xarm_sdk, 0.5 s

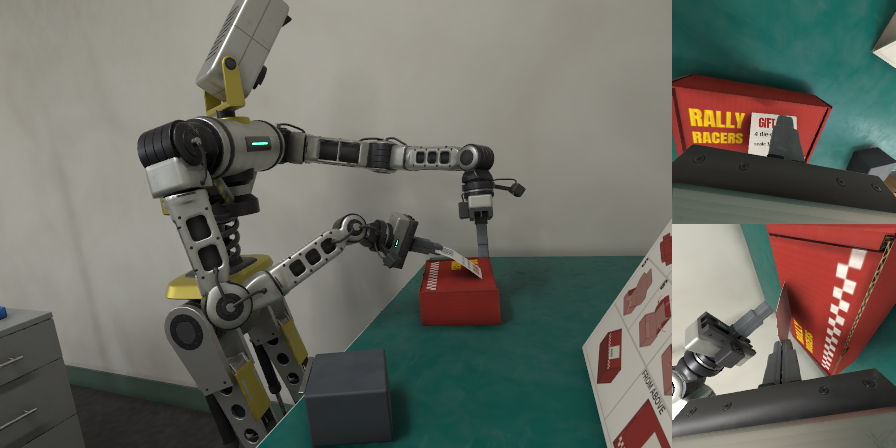R 470 67 141, 78 50 -37, -42 -1 -91, 0. L 571 76 125, 0 -24 -97, 3 -97 24, 0. Base. Camera 565 -888 379, -31 94 -16, 95 30 -13
right.set_servo_cartesian([470.3, 66.6, 141.3, -112.2, 11.4, -62.0])
right.set_gripper_position(1)
left.set_servo_cartesian([570.9, 76.4, 124.8, 165.9, 0.2, 1.6])
left.set_gripper_position(0)
base.move(0.0, 0.0, 0.0)

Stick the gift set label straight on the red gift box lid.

right.set_servo_cartesian([474.5, 67.5, 129.6, -112.2, 11.5, -61.9])
right.set_gripper_position(0)
left.set_servo_cartesian([548.1, 67.6, 89.3, 165.8, 0.3, 1.7])
left.set_gripper_position(1)
